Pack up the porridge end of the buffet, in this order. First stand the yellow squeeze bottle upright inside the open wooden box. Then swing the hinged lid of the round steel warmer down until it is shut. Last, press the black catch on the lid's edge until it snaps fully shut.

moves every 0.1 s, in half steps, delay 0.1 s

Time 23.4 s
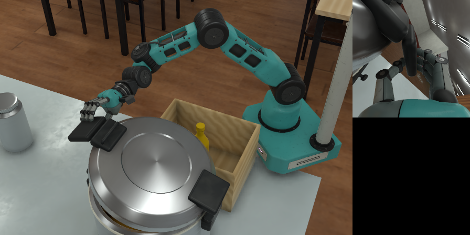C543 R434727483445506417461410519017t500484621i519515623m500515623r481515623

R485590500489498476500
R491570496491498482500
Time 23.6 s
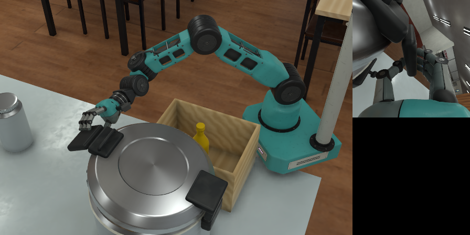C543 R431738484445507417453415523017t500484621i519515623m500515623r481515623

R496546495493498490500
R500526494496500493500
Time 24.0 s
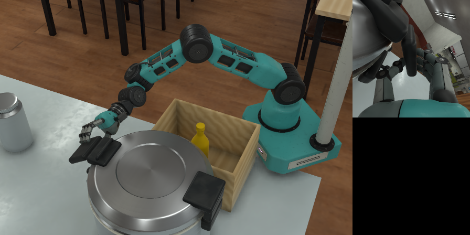C543 R430750485446508416444422528017t500484621i519515623m500515623r481515623

R502508493499498498500
R502508493497500497500
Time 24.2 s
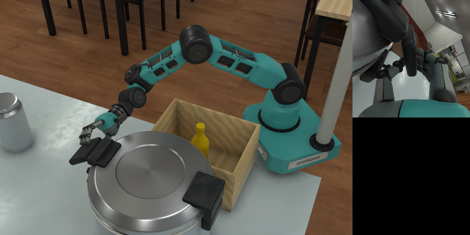C543 R430751485447509416444422528017t500484621i519515623m500515623r481515623

R502508491
R502508491499498498500
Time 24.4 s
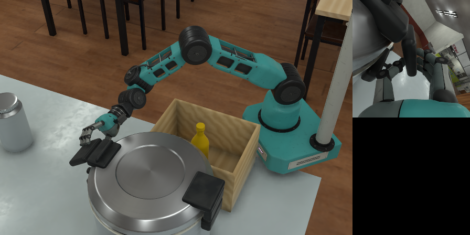C543 R430753485447509416442423529017t500484621i519515623m500515623r481515623

R502508491499498498500
hold
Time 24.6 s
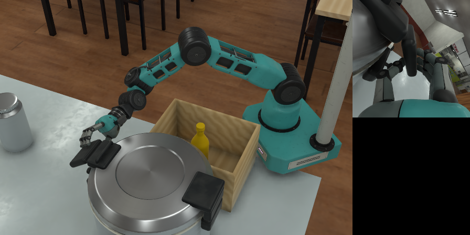C543 R430754485447509416442424529017t500484621i519515623m500515623r481515623

hold
hold
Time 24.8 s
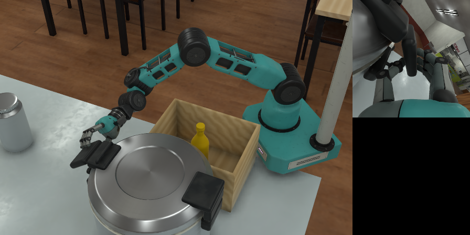C543 R430755485447509416441425529017t500484621i519515623m500515623r481515623

R504498501t500505499i500497500m500497500r500496499
R509498510500498500500t500501500i500499500m500499500r500499500
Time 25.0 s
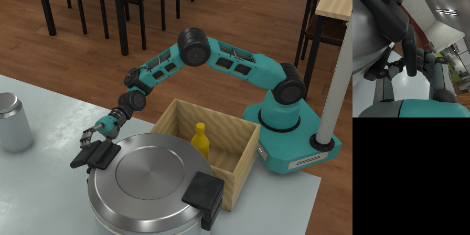C543 R430755485447509416441425529017t500484621i519515623m500515623r481515623

R516496525499500498500t500499500i500500499m500500499r500501500
R519494542497500497500i500501499m500501499
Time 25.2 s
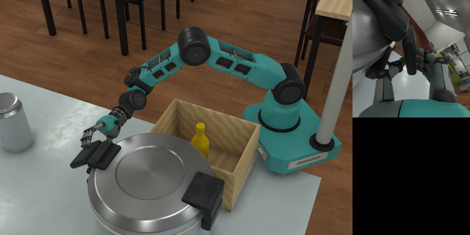C543 R431755486447509415441425529019t500483622i519516623m500516623r481516624

R512482555493500492500t500499499r500501499
R498468557490498486500i500502500m500502500
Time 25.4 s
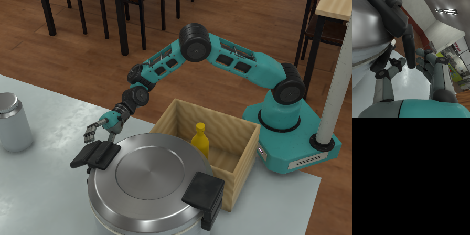C543 R433754491447508415439427531020t500482622i519516622m500516622r481516623

R472454531486498481500t500495500i500505501m500505501r500505500
R444450500483498478500r500505500
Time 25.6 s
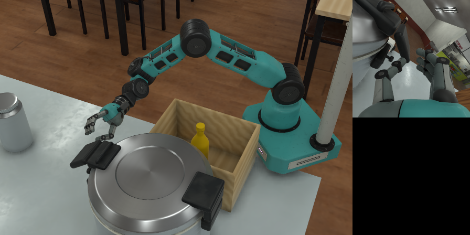C543 R432750497448508415435432533021t500482621i519517622m500517622r481517623

R432460468483498478500
R430476452484500482500i500502500m500502500r500502500
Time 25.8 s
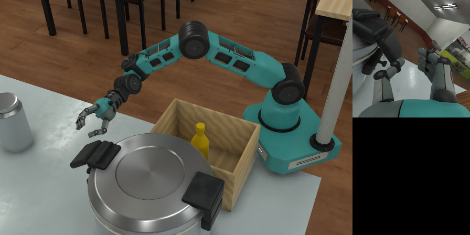C543 R425745496449507414430439537027t500479622i519520623m500520623r481520623

R431490437485500484500
R442500436487500483500
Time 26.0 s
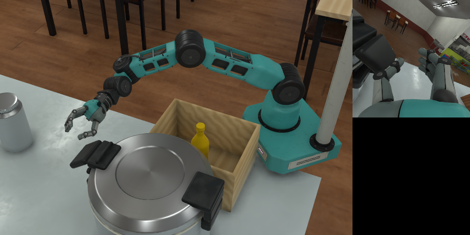C543 R418743490450505414426446540029t500478622i519521623m500521623r481521623

R469520444490500486500
R497538461491502492500
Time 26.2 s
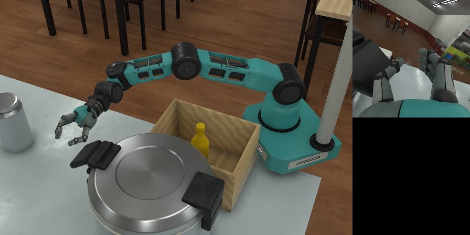C543 R412743484451504413422453542030t500477622i519521623m500521623r481521623

R514540477
R520534484
